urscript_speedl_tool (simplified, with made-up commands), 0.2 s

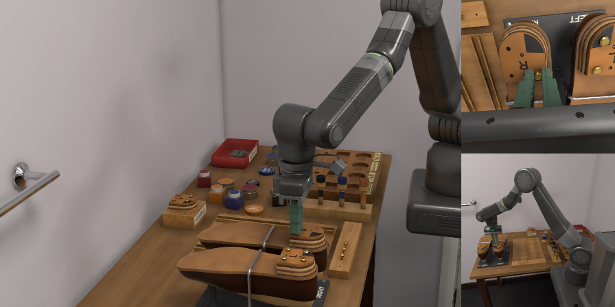R 114 609 1187, 0 100 0, -30 0 -95, 9. Base. Camera 783, -1 35 94, 100 4 0

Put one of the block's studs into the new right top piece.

speedl(in_tool([-0.003, 0.001, 0.006, 0.00, 0.00, 0.00]), a=5)
rq_move(199)
set_base([0.000, 0.000, 0.00])
